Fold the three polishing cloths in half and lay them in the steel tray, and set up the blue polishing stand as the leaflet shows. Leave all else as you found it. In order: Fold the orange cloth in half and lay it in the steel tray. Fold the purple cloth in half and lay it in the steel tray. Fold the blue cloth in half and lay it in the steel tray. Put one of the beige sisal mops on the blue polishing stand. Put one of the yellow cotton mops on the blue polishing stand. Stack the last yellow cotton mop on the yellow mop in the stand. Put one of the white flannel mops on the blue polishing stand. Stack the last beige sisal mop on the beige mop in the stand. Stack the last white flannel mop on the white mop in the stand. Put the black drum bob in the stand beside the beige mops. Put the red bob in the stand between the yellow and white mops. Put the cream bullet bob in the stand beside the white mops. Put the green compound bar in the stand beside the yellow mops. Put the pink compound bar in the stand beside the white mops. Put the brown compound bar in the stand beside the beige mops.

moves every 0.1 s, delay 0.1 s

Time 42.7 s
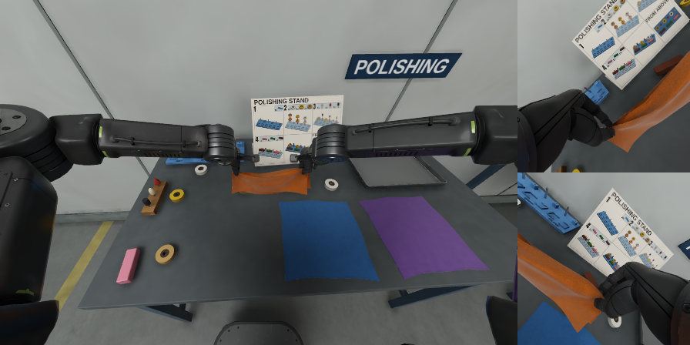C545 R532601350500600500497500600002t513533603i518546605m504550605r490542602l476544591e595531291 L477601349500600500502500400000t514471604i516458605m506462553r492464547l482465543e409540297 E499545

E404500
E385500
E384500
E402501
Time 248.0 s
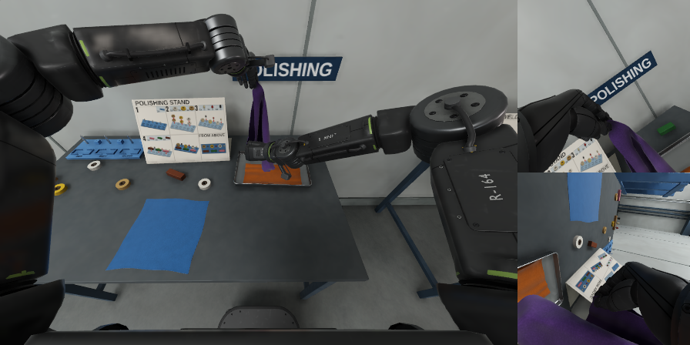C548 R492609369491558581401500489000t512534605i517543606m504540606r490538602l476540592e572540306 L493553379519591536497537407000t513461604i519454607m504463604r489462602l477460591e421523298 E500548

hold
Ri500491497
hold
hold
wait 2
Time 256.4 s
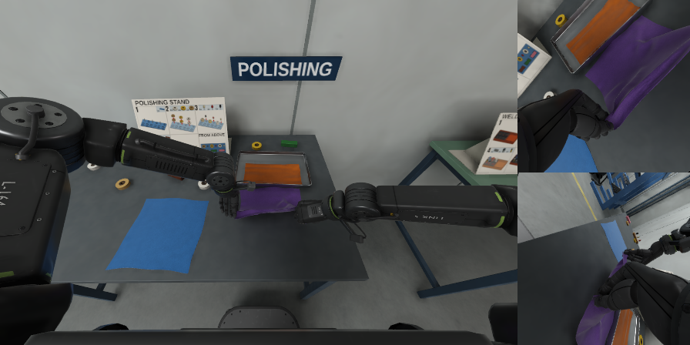C548 R532631312502594535400504494000t512535605i519542606m504541607r489540603l481543593e616557273 L476632317500583445500445417000t516462604i519452607m504465603r489462602l477460591e413544301 E500548

R499524472504500501500e507529480 L496524476490502501500
R499521474504500501500e505527480 L497522478490501501500
R500519476504501501500e504523481 L497520481491501500500
R500515480503501501500e503518484 L497516484493501500500
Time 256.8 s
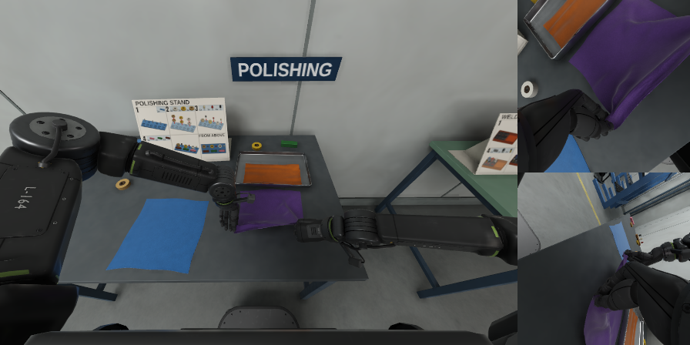C548 R532639303501592539400504494000t512535605i519542606m504541607r489540603l481543593e618567267 L476640309499576435499435424000t516462604i519452607m504465603r489462602l477460591e414550303 E500548

R500512485e502514487 L497513488494501500500
R500506490e501509491 L497508492
R500502495501500501500e501504495
R500500497e501500498
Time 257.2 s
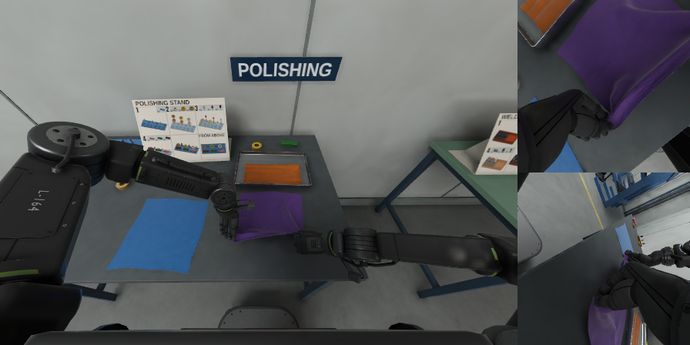C548 R532644298502591541400504495000t512535605i519542606m504541607r489540603l481543593e619573263 L476645304499571430498430429000t516462604i519452607m504465603r489462602l477460591e415554303 E500548

hold
L498500500
hold
hold
R500500497499502501500 L498502498
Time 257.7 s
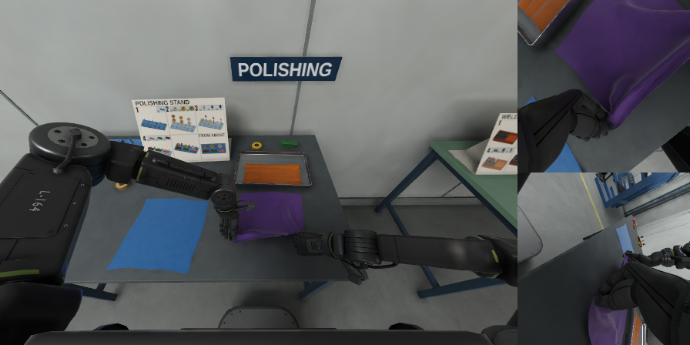C548 R532644297501591542400504494000t512535605i519542606m504541607r489540603l481543593e619573263 L476645304499571429498429429000t516462604i519452607m504465603r489462602l477460591e415554303 E500548

R500502495497503501500 L498504496
R500505493494504502500e500505496 L498507493e498508499
R501507491492505502500e501506494 L497509492e497512498
R501508490491506503500 L497510491e495516497
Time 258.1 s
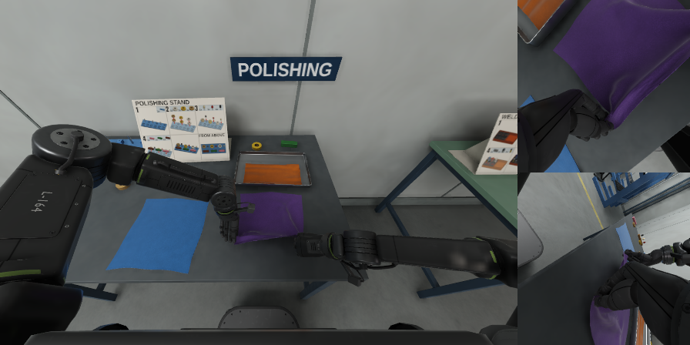C548 R532646296502593538400504497000t512535605i519542606m504541607r489540603l481543593e619573262 L476647302499571429498429429000t516462604i519452607m504465603r489462602l477460591e415555303 E500548

R501509489491506503500 L497511491e495515497
R501509489491506503500 L497511491
R501509489491505503500e500506495 L497511491
R501507491492505503500e501506493 L498509492
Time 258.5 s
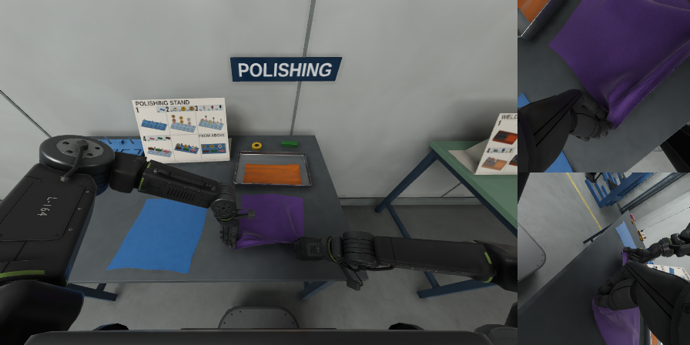C548 R532650292502596527400501502000t512535605i519542606m504541607r489541604l481544593e619576261 L476650300499571429498429429000t517462605i519452607m504465603r489462602l477460591e413560302 E500548

R501505493494504502500e501505494 L498507494
hold
hold
R501499499 L496501499
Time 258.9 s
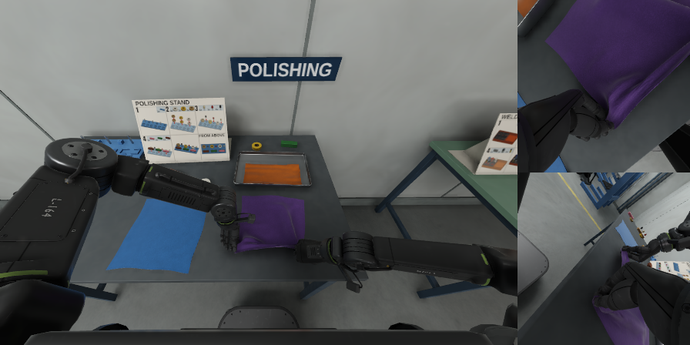C548 R532652290501598521400500505000t512535605i519542606m504541607r489541604l481544593e619577260 L476652298499571429498429429000t517462605i519452607m504465603r489462602l477460591e414562302 E500548

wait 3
Rl497496499
Rt501513495i499495498m500496497r500500499l496498499 Lt497491497i498510497m500497501r500497501l500498501
Rt501501498i499504500m499506499r499507500l495505500 L497501500t496504499i499500499m499489502r499491501l498490502
Rt501489499i499513501m500513499r500512499l495510500 Lt496516500i499495498m499481502r499479502l499482501
Rt501486499i500515501m500514499r500513499l498513499 Lt496519500i499487499m500479502r500483500l500482500
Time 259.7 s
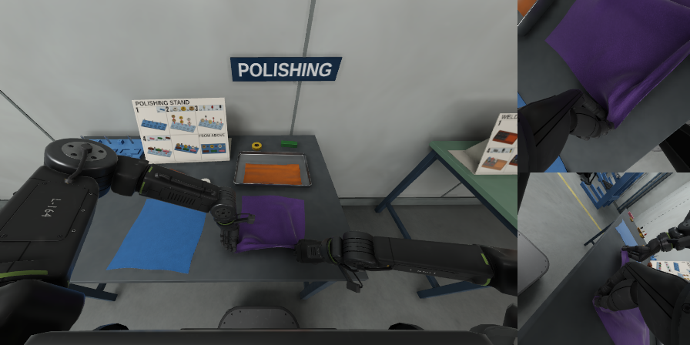C548 R533652290502598521400501505000t511534605i518542605m503543607r489544604l480548593e619577260 L476652298499571429498429429000t517463605i518452607m504461604r489459603l476457592e414562302 E500548

Rt501486499i500514499m501511499r501511499l498510499 Lt498516500m500488500
Rt500493500i500508499m500506500r501507499l500506499 Lt499508500i500491499m500492500r501494498l501494499
Ri500503499m500503500 Lr501496499l501497499
Lm500497500
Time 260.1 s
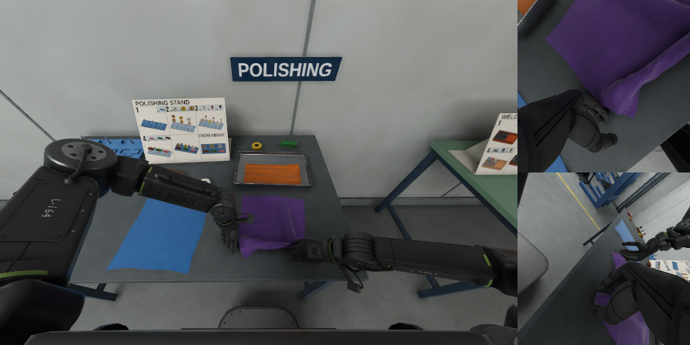C548 R533651290501598521400500506025t513520604i518558606m504557605r489558602l477560592e619577260 L475653298498571429498429429027t513481605i517440606m503442605r489442602l476439592e413562302 E500548

hold
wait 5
R501497497 L497497498
R504494494 L493493498
R507489493e506494488 L489487500
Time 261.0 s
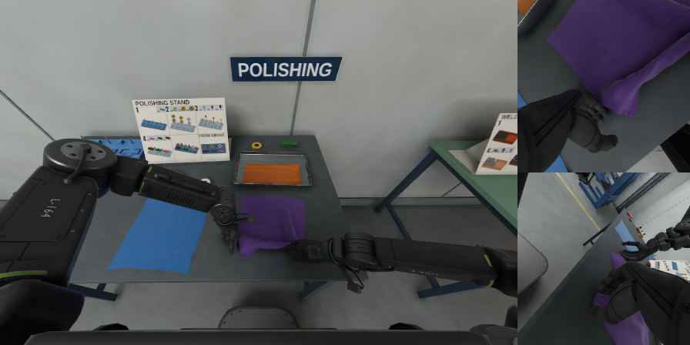C548 R533651290501598521400500506026t513520604i518558605m503559606r490559602l477560592e619577259 L475652298498571429498429429030t513482605i518440605m503440605r490439602l477438592e413562302 E500548

R509485495500501500500 L487482503501500500500
R508483500499505501500 L489480506504500500500
R506484506497511502500 L494482509509500500500
R503483513496516503500e502500491 L498483512513501500500
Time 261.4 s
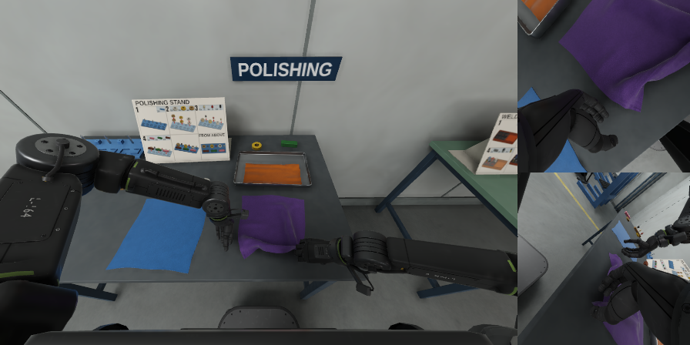C548 R536646289501598520400499509026t513520604i518558605m503559606r490559602l477560592e622574255 L471646299498573431498431427030t513482605i518440605m503440605r490439602l477438592e409558300 E500548

R502482518496518503500e500511486 L501482515515501499500
R502480521496519503500e497524480 L502481518516500499500
R502480522496519503500e493536475 L502480518516500499500
R503481521496518503500e489543474 L502481518515500499500
